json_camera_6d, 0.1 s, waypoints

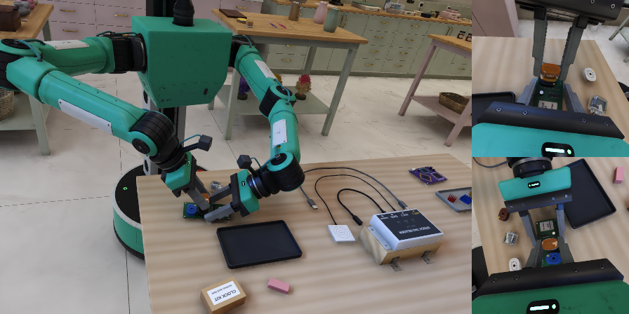R -77 101 773, 46 72 52, 7 55 -83, 30. L -64 127 799, -87 44 22, -7 -55 83, 53. Camera 566, 14 -83 -54
{"right": {"position": [-0.077, 0.101, 0.773], "rotation": [0.884, -0.421, -0.202, 0.073, 0.553, -0.830], "gripper": 0.030}, "left": {"position": [-0.064, 0.127, 0.799], "rotation": [-0.486, -0.708, -0.512, -0.073, -0.551, 0.831], "gripper": 0.053}}

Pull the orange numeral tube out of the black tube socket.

{"right": {"position": [-0.074, 0.084, 0.761], "rotation": [0.885, -0.420, -0.201, 0.078, 0.559, -0.826], "gripper": 0.022}, "left": {"position": [-0.065, 0.137, 0.805], "rotation": [-0.501, -0.697, -0.514, -0.086, -0.551, 0.830], "gripper": 0.043}}
